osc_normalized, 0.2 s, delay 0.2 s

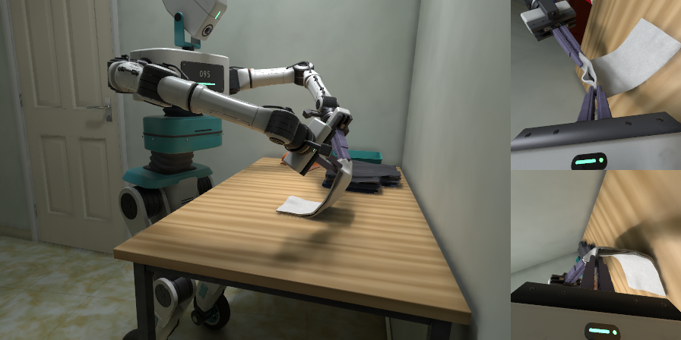R 642 -11 933, 12 88 -46, -42 -38 -83, 6. L 624 97 935, 54 -61 -58, -60 21 -78, 6. Base. Camera 997 -857 1120, -58 79 -22, 80 59 2

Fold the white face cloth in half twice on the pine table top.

[-0.032, -0.012, -0.027, -0.021, -0.015, 0.026, 0.90, -0.039, -0.015, -0.024, 0.012, -0.003, 0.014, 0.92, 0.000, 0.000, 0.000]
